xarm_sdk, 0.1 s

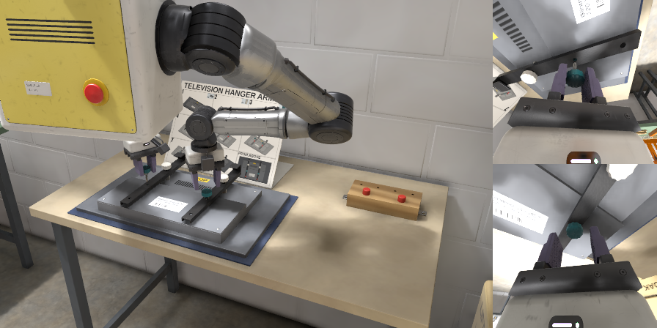R 293 -113 924, 1 0 -100, 49 -87 0, 48. L 332 84 924, 0 0 -100, -76 65 0, 27. Base. Camera -749 -486 1531, 87 22 -45, 24 -97 -1
right.set_servo_cartesian([292.6, -113.4, 924.2, -180.0, -0.5, 29.6])
right.set_gripper_position(435)
left.set_servo_cartesian([332.3, 84.3, 923.5, 179.9, 0.2, -130.6])
left.set_gripper_position(248)
base.move(0.0, 0.0, 0.0)

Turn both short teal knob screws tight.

right.set_servo_cartesian([292.6, -113.5, 924.3, -180.0, -0.5, 29.6])
left.set_servo_cartesian([331.1, 83.4, 917.9, 179.8, 0.2, -130.6])
left.set_gripper_position(0)
base.move(0.0, -0.2, 0.0)
